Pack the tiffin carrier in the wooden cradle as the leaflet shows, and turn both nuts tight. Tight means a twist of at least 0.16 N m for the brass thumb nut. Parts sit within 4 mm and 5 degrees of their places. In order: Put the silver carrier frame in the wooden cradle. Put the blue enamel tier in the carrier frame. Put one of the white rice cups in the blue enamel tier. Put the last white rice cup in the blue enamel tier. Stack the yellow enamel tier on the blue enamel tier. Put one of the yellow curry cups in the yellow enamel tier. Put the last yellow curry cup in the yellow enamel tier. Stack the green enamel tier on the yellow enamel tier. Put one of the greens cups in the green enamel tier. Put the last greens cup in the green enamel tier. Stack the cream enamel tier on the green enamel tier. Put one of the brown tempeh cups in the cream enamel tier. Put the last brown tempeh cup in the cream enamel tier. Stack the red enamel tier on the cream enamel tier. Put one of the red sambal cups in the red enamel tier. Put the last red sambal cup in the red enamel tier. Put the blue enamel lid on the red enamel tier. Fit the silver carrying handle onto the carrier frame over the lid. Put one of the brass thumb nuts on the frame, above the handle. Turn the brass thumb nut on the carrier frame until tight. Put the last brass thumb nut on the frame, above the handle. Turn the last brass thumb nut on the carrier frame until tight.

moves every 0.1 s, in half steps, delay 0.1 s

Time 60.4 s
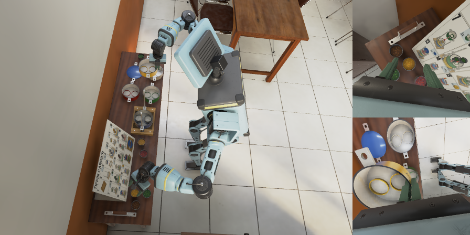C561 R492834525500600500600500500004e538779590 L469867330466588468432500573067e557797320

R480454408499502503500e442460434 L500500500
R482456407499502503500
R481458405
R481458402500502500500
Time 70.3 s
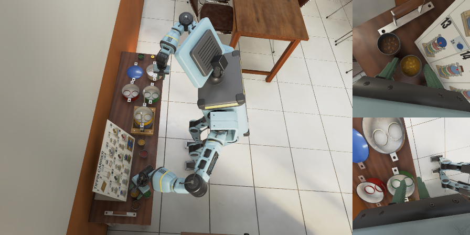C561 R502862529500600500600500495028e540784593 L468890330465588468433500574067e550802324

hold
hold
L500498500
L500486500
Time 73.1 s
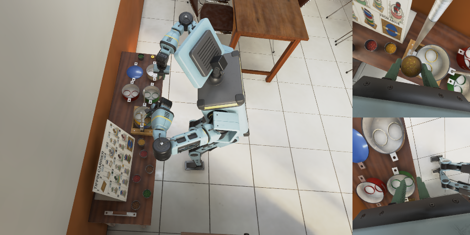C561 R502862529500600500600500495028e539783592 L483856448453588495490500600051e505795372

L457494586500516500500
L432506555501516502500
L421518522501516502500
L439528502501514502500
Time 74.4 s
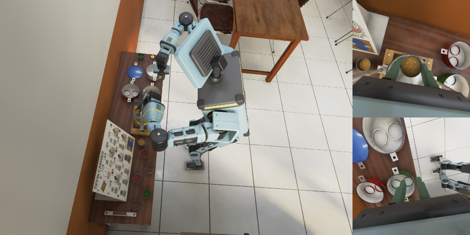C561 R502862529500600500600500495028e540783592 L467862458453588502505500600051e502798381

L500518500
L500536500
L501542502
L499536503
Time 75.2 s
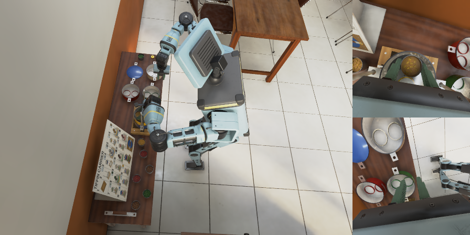C561 R502862529500600500600500495028e540783592 L467874459453588502505500600051e502805383

hold
L502506499
hold
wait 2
L502506499499500498510
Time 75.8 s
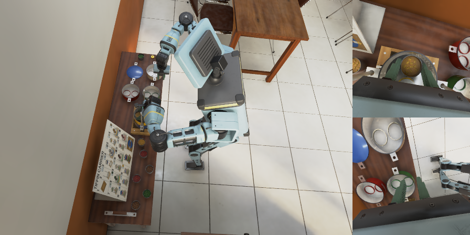C561 R502862529500600500600500495028e540783592 L467874459452588502505500600052e502806383

L502506499499500498507
hold
L500500500
L500484500e497484499
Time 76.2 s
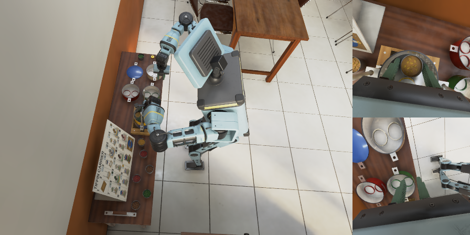C561 R502862529500600500600500495028e540783592 L467875459453588502505500600058e502806383

L500456500
L503438501
L507438501
L527446499501500497500
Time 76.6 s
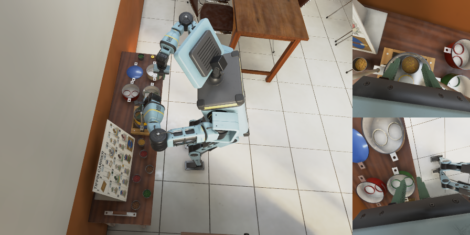C561 R502862529500600500600500495028e540783593 L468862459453588502505500600058e502799382

L558450497502500495500
L575464483501500493500
L575486458500500491500
L558506432499498489509
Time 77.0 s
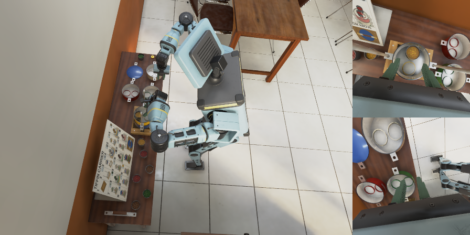C561 R502862529500600500600500495028e540783593 L482856454457590503505499600058e503795376

L535516411499498489500e532498418
L515520402500500491500e542498405
L503520400500500491500e550500405
L497522401500500491500
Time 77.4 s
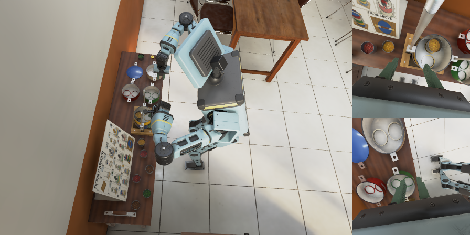C561 R502862529500600500600500495028e540783593 L486860434463593502504500600067e512795356

L490524405500500491500
L472534419500500491500
L450544441498500492500
L443556464498500492500
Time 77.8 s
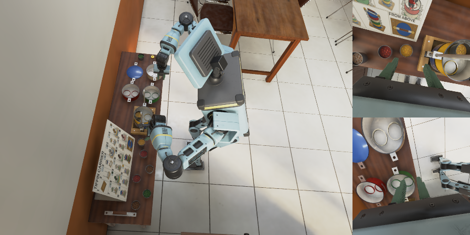C561 R502862529500600500600500495028e540783593 L480867416469595501504500600067e521798344

L450568485501500493500
L469566497500500496500
L487550501498500497500
L496530500
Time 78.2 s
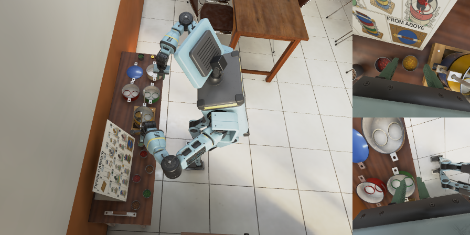C561 R502862529500600500600500495028e540783593 L472881415474597501505501600067e519804347

L498512501e498500504
Le498494501
hold
hold
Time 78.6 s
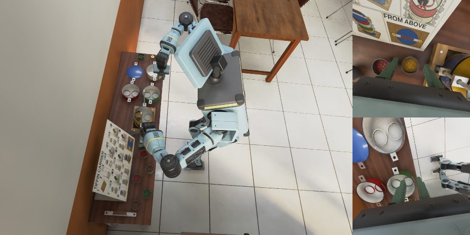C561 R502862529500600500600500495028e540783592 L472882415474597501504500600067e519804348

hold
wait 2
L503520501
L504538500
L505542502502500499500
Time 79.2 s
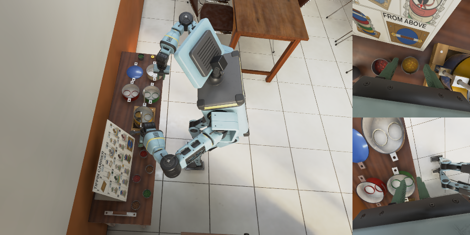C561 R502862529500600500600500495028e540783592 L473886415474597501505501600067e519806348

L503532501
L501518502
hold
L500500500
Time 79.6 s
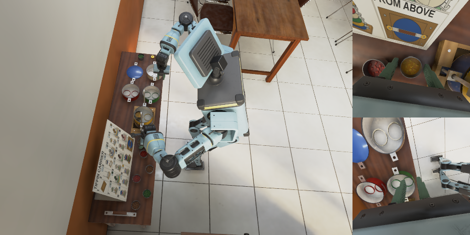C561 R502862529500600500600500495028e540783592 L473890415474597501504500600067e518808349

hold
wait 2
L500500500500500500479
hold
hold
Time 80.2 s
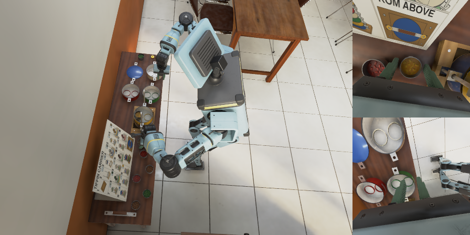C561 R502862529500600500600500495028e540783592 L473890415474597501504500600052e519808349

hold
L500492500
L500478500
L500462500
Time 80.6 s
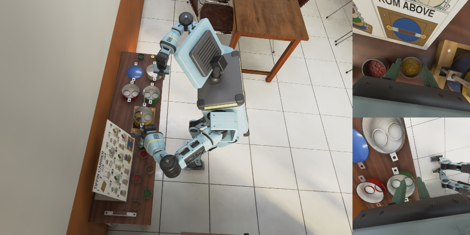C561 R502862529500600500600500495028e540783592 L473889415474597501504500600051e519807348

L503452501
L514440501
L531426501
L542420509e510458485
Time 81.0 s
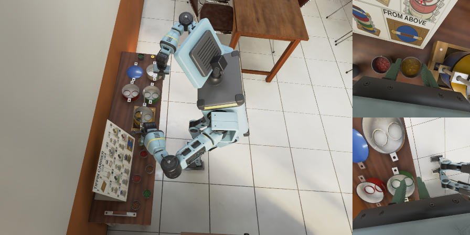C561 R502862529500600500600500495028e540783592 L475877415474597501505500600051e521801345

L550426522
L546436545
L532450569
L518458584
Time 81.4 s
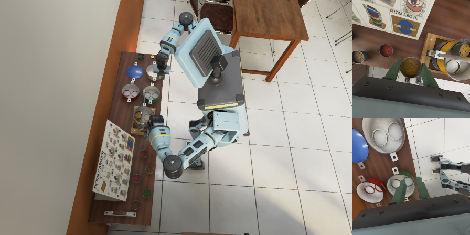C561 R502862529500600500600500495028e539783592 L485862422474597501504500600051e518795348

L508466592
L505468594e451480583
L503470595e455478587
L497474592
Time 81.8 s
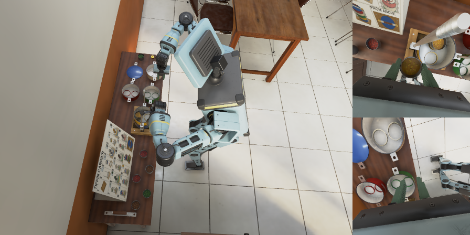C561 R502862529500600500600500495028e539783592 L487854441474597501505500600051e507791366

L489478589
L478502567
L472538532
L475556505
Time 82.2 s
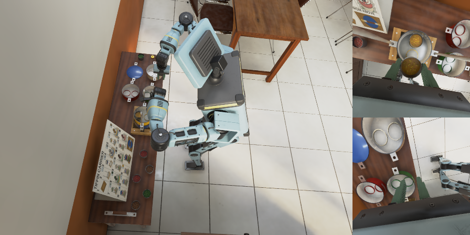C561 R502862529500600500600500495028e540783592 L484853458475597501504500600051e502792380

L486548496
L497530499
hold
hold
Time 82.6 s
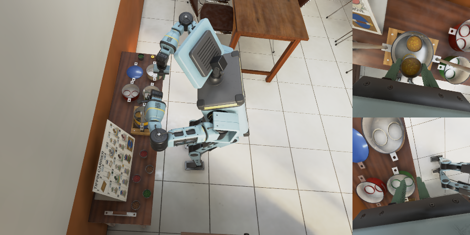C561 R502862529500600500600500495028e540783592 L482862458475597501504500600051e502797381

hold
hold
hold
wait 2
L499518498
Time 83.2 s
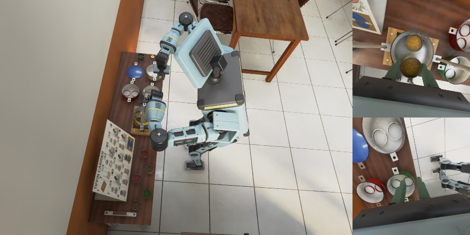C561 R502862529500600500600500495028e540783593 L482862458474597502505500600051e502797381

L499536498
L500542500
L500536500
L500530500e500510504
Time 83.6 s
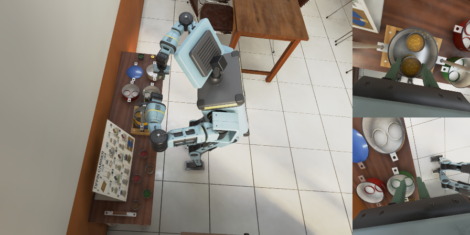C561 R502862529500600500600500495028e540783593 L482870458474597501504500600051e502801381

L500524500
L500520500
L502518499
L500508500
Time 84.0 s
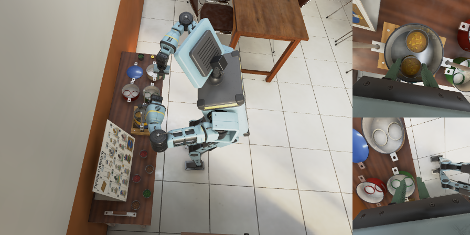C561 R502862529500600500600500495028e540783592 L482874458474597501504500600051e502803382

L500504500
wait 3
L500504500500500500510
L500504500500500500507
L500504500
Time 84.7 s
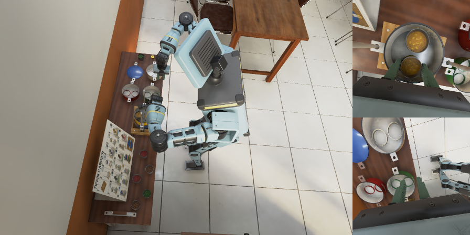C561 R502862529500600500600500495028e540783592 L482875458474597501505500600058e502803382

hold
R500508491 L500484500
R501520477 L500456500
R498536460 L499436498
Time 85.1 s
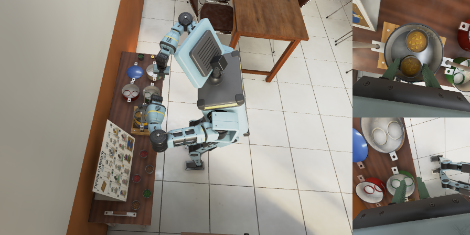C561 R502865526500600500600500495028e537784591 L482869458474597502505500600058e502801381

R497550442 L501434493500498500500
R497558437e442524446 L500436475
R496560445e450522452 L502434446
R499552462 L504444422500496500500
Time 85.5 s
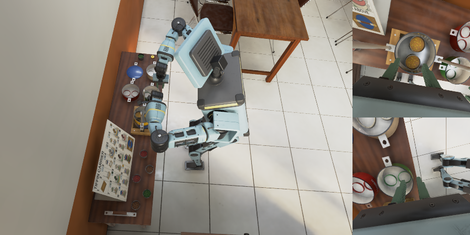C561 R501876515500600500600500495028e526789580 L482856452474597501504500600058e504793374

R503542480 L506470402500492500500e536478410
R498522492 L505488396500492500509
R499510498 L504504394499492498500
L503510392499494498500
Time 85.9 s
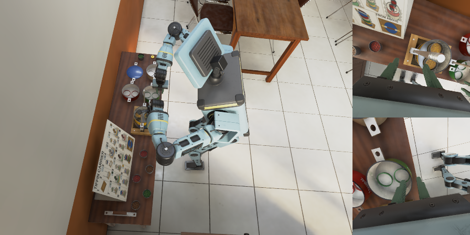C561 R501882512500600500600500495028e523792577 L483852430474597500498500600067e513790354

L505512391500494500500
L505512391500494500500
L505510391500494500500e578502426
L503510392499494498500e581500431
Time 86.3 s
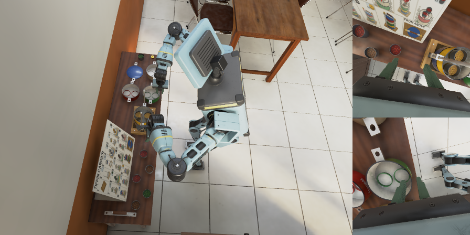C561 R501882512500600500600500495028e523792578 L484855406474597499493499600067e529792336

L504510394500494500500e580504443
L506512393498494501500
L504510394498494501500
L503510392500494500500
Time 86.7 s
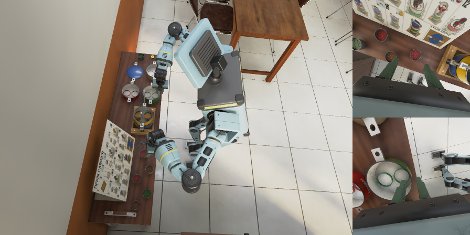C561 R501882512500600500600500495028e523792578 L484857383474596497489500599067e548794324

L503510392500494500500
L505510391500494500500
L503510392500494500500
L504510394499494498500
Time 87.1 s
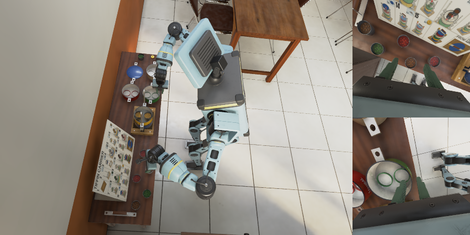C561 R501882512500600500600500495028e523792578 L485859356474597497484499599067e564795319

L504510394497494499500
L504512394498492501500
L504518401500492500500
L504524422500494500500
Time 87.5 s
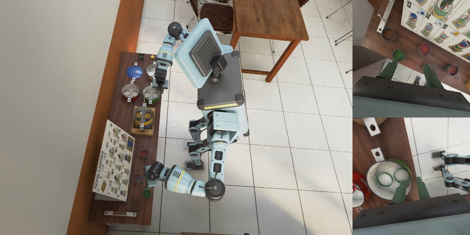C561 R501882512500600500600500495028e523792578 L486863334475597495479500598067e573796317

L502530455
L503526480
hold
hold
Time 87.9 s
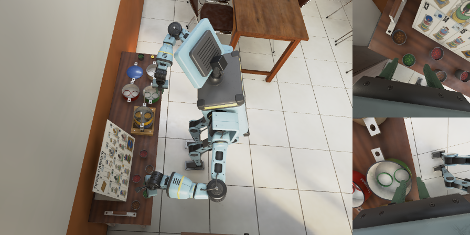C561 R501882512500600500600500495028e523792578 L486867330475597495479500598067e574796317

L500500500
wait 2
R500514500
R500528500
R500538500
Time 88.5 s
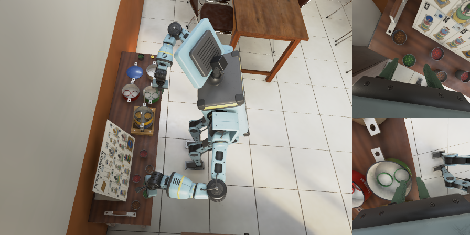C561 R501885512500600500600500495028e523794577 L486867330475597495478500598067e574796317

R500540500498498501500
R500534500
R500524500
hold
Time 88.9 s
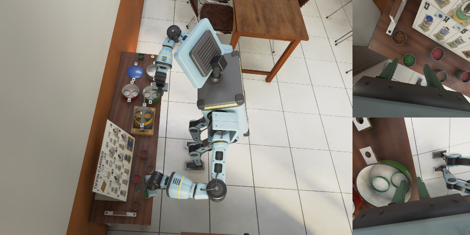C561 R501891512500600499600500496028e522798576 L486867330475597495478500598067e574796317

hold
R499500498
hold
hold
hold
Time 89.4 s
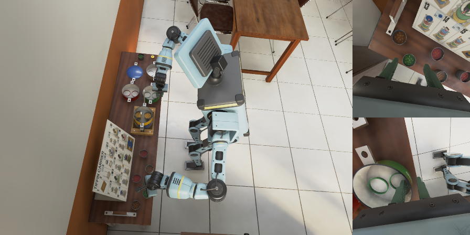C561 R501892512500600499600500496028e522799576 L486867330475597495478500598067e574796317

R500500500500500500472
hold
hold
hold
hold
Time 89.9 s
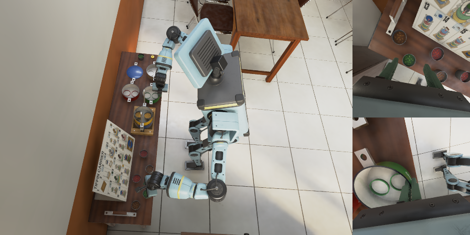C561 R501892512500600499600500496004e522799576 L486867330475597495478500598067e574796317

hold
R500492500
R500478500
R498462501
R501450502e506468506
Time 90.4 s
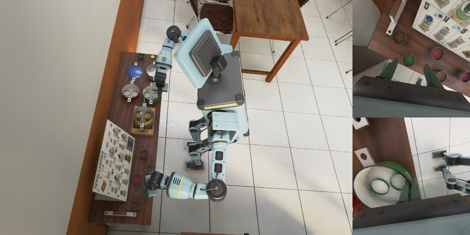C561 R501888512500600499600500496004e523796577 L486867330475597495478500598067e574796317

R501432502e509454511
R500412500
R500400500 L500500500
R500396500
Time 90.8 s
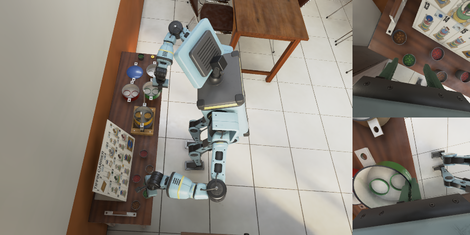C561 R501873512500600499600500495004e525786580 L486867330475597495478500598067e574796317

R501400502e520448511
R500400500e517444506
R499398498
R496400498502500499500
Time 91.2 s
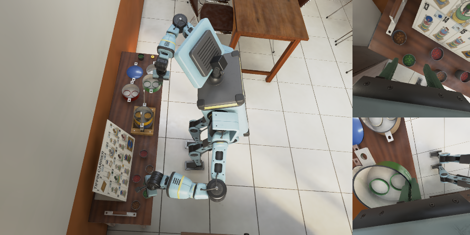C561 R501851512500600499600500495004e530775582 L486867330475597495478500598067e574796317

R485402490
R473408481
R462418466e484456461
R456434447501500502500e472456442
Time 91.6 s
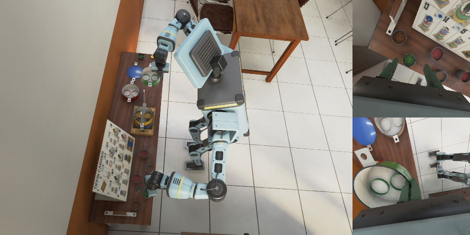C561 R496828508501600499600499495004e529766577 L486867330475597495478500598067e574796317

R457448428
R463462415
R469470409
R474474406e465482410
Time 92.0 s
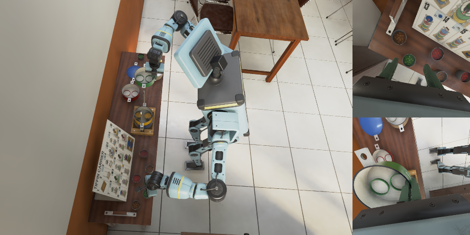C561 R488819493500600500600500495004e520761560 L486867330475597495478500598067e574796317

R477476403e469484405
R475476404e477484407
R477480407
R477488412
